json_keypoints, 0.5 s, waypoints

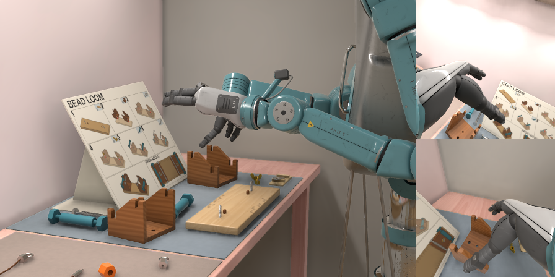R 539 -246 113, 52 -9 -85, -18 -98 0, 96, tips 15 -25 115, 21 118 117, 4 119 117. L 420 195 279, 73 -65 -23, -69 -67 -29, 96, tips 15 12 123, 21 -106 124, 4 -106 125. Base. Camera -91 1437 471, 36 -92 -19, -93 -36 0
{"right": {"points": [476.8, -234.5, 215.2, 549.4, -188.4, 113.4, 529.1, -302.6, 113.3], "thumb": [15.5, -25.4, 115.5], "index": [21.1, 118.2, 116.6], "middle": [4.0, 119.4, 117.4]}, "left": {"points": [332.9, 272.9, 306.8, 380.4, 156.7, 262.0, 459.9, 234.3, 295.5], "thumb": [15.1, 11.9, 123.1], "index": [21.2, -105.6, 124.3], "middle": [4.1, -106.2, 125.3]}, "base": [0.0, 0.0, 0.000]}

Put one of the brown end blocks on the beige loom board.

{"right": {"points": [489.8, -235.2, 169.7, 562.5, -189.1, 67.9, 542.1, -303.3, 67.7], "thumb": [15.5, -25.7, 115.3], "index": [21.0, 118.9, 116.2], "middle": [4.0, 119.9, 117.2]}, "left": {"points": [333.0, 273.0, 306.7, 380.6, 156.8, 262.0, 460.1, 234.3, 295.4]}, "base": [0.0, -0.1, 0.000]}
